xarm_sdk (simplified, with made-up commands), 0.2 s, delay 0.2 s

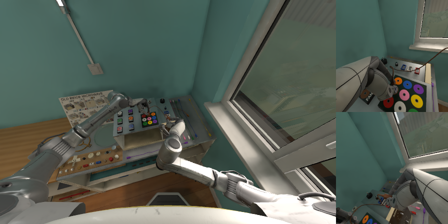R 525 -11 1117, 75 43 -50, 50 -87 0, 1, tips 16 37 134, 18 61 135, 7 49 68, -11 46 61. L 649 141 1042, -20 -42 -89, -86 50 -4, 0, tips 17 -38 133, 18 -59 135, 7 -49 68, -11 -47 60. Base. Head 0 49. Camera 132 1 1637, 66 0 -75, 0 -100 0
right.set_servo_cartesian([525.4, -11.4, 1116.7, 179.7, -59.7, 30.0])
right.set_gripper_position(11)
right.move_thumb(16.3, 37.3, 134.5)
right.move_index(17.8, 61.0, 135.1)
right.move_middle(7.1, 48.6, 68.5)
right.move_ring(-10.9, 45.9, 61.3)
left.set_servo_cartesian([649.1, 141.1, 1041.9, -177.2, -27.6, -121.4])
left.set_gripper_position(0)
left.move_thumb(16.5, -37.6, 133.0)
left.move_index(17.6, -59.0, 135.1)
left.move_middle(7.1, -48.6, 67.7)
left.move_ring(-10.6, -46.7, 60.4)
base.move(0.0, 0.0, 0.0)
head.move(0.0, 48.7)

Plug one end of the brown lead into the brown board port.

right.set_servo_cartesian([526.0, -11.3, 1116.5, 179.7, -59.7, 30.0])
right.set_gripper_position(0)
right.move_thumb(13.3, 46.1, 131.5)
right.move_index(18.9, 53.5, 132.5)
right.move_middle(6.9, 48.2, 68.1)
right.move_ring(-10.9, 45.9, 61.4)
left.set_servo_cartesian([646.5, 142.2, 1027.4, -177.5, -27.2, -121.3])
left.set_gripper_position(4)
left.move_thumb(19.2, -65.4, 121.3)
left.move_index(23.3, -30.6, 120.8)
left.move_middle(7.1, -48.5, 67.9)
left.move_ring(-11.0, -46.1, 60.5)
base.move(-0.1, -0.1, 0.0)
head.move(-0.1, 48.7)
